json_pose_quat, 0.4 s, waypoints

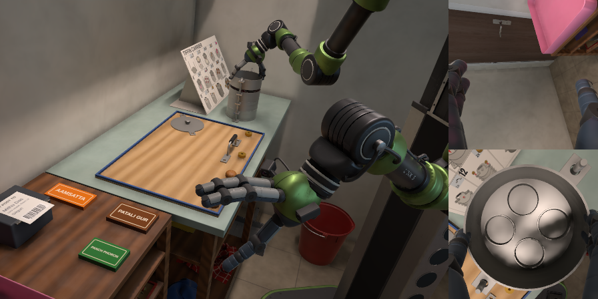R 228 -785 188, 9 -33 -94, -97 -23 -2, 126, tips 0 -74 145, 12 78 145, -12 78 144. L 565 316 324, 92 19 -34, -33 -6 -94, 126, tips 0 75 145, 12 -74 147, -12 -74 147. Base. Camera 672 670 663, -22 -84 -49, -97 19 12
{"right": {"position": [0.228, -0.785, 0.188], "rotation": [0.101, 0.772, -0.612, 0.141], "gripper": 0.126, "thumb": [0.000, -0.074, 0.145], "index": [0.012, 0.078, 0.145], "middle": [-0.012, 0.078, 0.144]}, "left": {"position": [0.565, 0.316, 0.324], "rotation": [0.446, -0.631, 0.519, -0.364], "gripper": 0.126, "thumb": [0.000, 0.075, 0.145], "index": [0.012, -0.074, 0.147], "middle": [-0.012, -0.074, 0.147]}, "base": [0.000, 0.000, 0.000]}

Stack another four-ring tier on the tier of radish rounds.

{"right": {"position": [0.228, -0.786, 0.176], "thumb": [0.000, -0.076, 0.145], "index": [0.012, 0.080, 0.144], "middle": [-0.012, 0.080, 0.143]}, "left": {"position": [0.565, 0.317, 0.324]}}
